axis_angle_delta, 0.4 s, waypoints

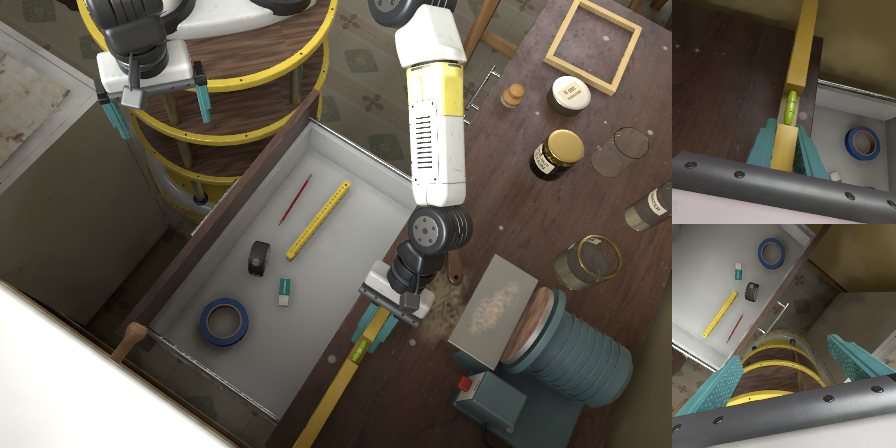R 489 -154 485, 0 0 -100, 0 -100 0, 110. L 866 81 274, 39 -45 -81, -76 -65 -1, 22. Camera 966 -110 1201, -32 20 -93, 30 95 11

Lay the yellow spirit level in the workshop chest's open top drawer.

right rotation: -0.09 -1.00 -0.01 0.1
left position: -14.9 0.6 0.5; rotation: -0.36 0.17 0.92 0.8; gripper: 0.0
